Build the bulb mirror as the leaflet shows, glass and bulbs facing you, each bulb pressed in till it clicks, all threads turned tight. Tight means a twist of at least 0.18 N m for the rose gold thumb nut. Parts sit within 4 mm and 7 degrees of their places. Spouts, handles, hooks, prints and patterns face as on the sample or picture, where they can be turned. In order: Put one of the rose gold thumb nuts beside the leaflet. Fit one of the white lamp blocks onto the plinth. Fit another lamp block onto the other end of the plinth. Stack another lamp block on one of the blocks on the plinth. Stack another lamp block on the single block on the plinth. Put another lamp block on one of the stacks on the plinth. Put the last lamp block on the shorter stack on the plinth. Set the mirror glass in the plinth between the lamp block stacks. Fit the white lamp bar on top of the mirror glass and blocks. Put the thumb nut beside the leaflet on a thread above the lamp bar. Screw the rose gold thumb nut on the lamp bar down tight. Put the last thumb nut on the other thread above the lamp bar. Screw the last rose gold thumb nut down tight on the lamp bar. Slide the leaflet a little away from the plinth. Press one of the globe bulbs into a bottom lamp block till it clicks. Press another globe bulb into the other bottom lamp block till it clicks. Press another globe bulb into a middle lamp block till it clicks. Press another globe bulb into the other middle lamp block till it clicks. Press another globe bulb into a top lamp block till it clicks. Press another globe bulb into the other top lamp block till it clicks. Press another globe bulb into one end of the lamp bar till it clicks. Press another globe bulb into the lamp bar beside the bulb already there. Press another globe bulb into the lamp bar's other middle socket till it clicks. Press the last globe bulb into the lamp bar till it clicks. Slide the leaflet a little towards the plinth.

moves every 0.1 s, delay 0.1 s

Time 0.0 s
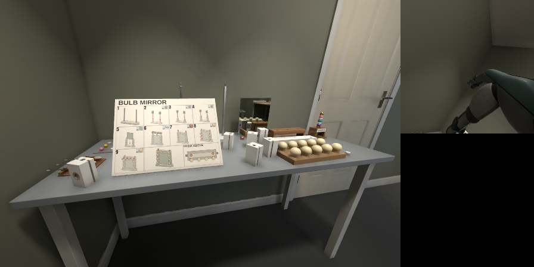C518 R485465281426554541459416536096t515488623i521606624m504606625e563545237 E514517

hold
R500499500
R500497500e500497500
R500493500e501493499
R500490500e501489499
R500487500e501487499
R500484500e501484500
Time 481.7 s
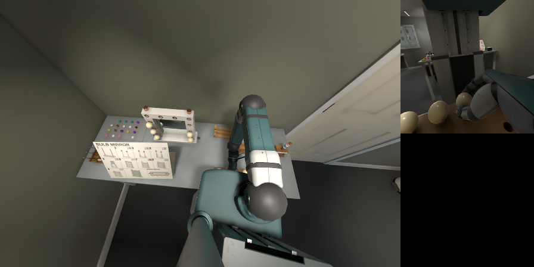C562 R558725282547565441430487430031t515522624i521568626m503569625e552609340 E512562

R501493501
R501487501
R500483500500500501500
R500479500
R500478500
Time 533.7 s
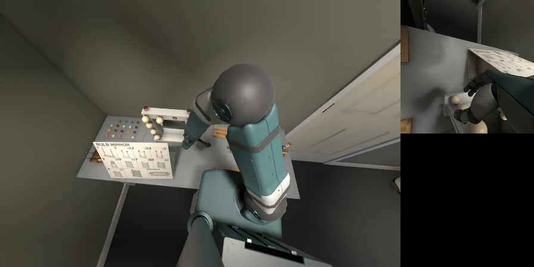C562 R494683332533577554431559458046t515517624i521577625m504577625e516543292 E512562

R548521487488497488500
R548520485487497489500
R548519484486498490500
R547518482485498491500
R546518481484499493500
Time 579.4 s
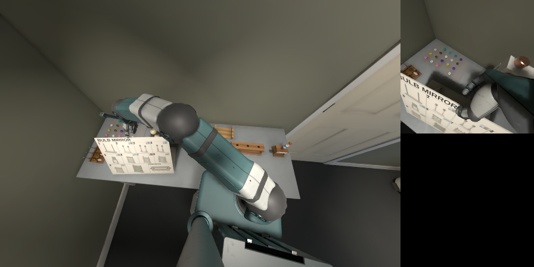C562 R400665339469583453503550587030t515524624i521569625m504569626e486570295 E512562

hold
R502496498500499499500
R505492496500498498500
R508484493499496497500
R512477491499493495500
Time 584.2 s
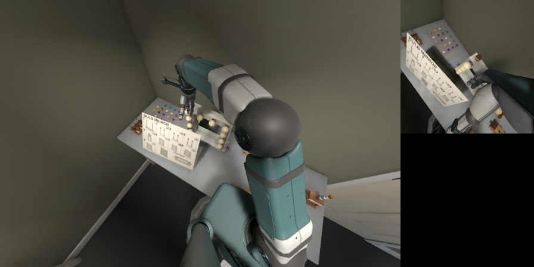C561 R481630351481580443525560576096t515488623i521606624m504606625e526549281 E538560

hold
hold
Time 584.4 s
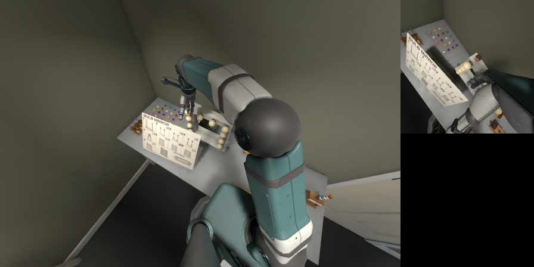C561 R481630351481580443525560576096t515488623i521606624m504606625e526549281 E538560

hold
hold
hold
hold
hold
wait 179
done
